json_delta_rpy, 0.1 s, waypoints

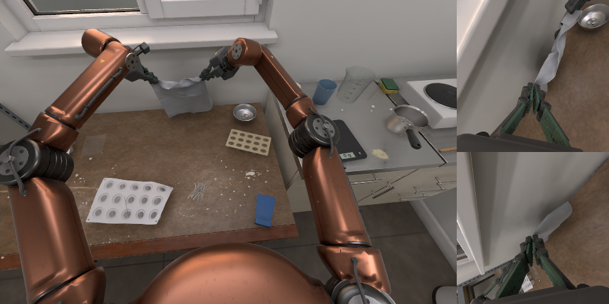R 924 28 278, 53 56 -64, -28 -60 -75, 2. L 915 247 281, 56 -20 -80, -82 -22 -52, 2. Camera 193 -7 764, 55 -5 -83, -10 -100 0

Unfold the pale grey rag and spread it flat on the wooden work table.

{"right": {"position": {"x": -71.6, "y": -0.7, "z": -48.0}, "rotation": {"roll": -4.4, "pitch": 19.3, "yaw": 3.5}, "grip": 0.04}, "left": {"position": {"x": -69.8, "y": -1.6, "z": -46.6}, "rotation": {"roll": 0.9, "pitch": 19.4, "yaw": -1.8}, "grip": 0.04}}
